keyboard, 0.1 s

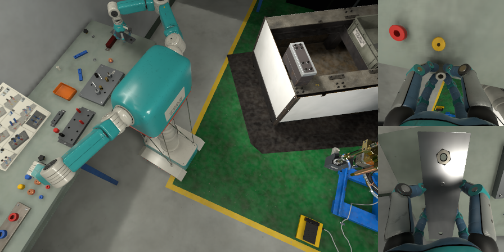R -461 1158 1167, 1 100 -1, -97 1 -22, 53, tips 0 -35 123, 34 0 122, 0 32 123, -31 0 122. L -743 1275 232, 0 100 1, -59 -1 81, 15, tips 0 14 124, 15 0 124, 0 -14 123, -13 0 123. Base. Camera 1298, -1 92 40, 100 1 0

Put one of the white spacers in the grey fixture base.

R> x15 L> x14 thumb 0 -3 -1 index -3 0 -2 middle 0 3 -2 ring 3 0 -2
